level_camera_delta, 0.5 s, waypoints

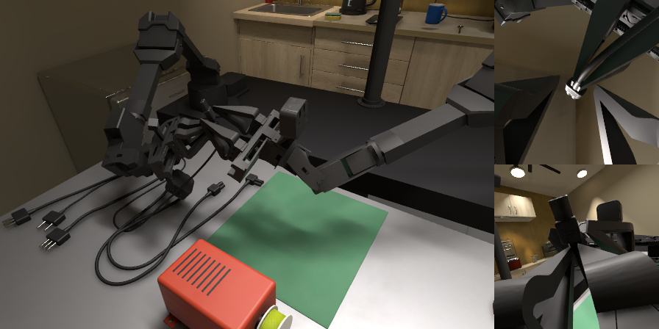R -69 271 495, 93 -37 -3, -2 1 -100, 5. L -68 247 491, -83 -42 38, -47 14 -87, 38. Camera 1304, -2 58 82, 100 4 0

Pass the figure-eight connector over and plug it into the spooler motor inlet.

R500501500500500500496 L500500501499500500479
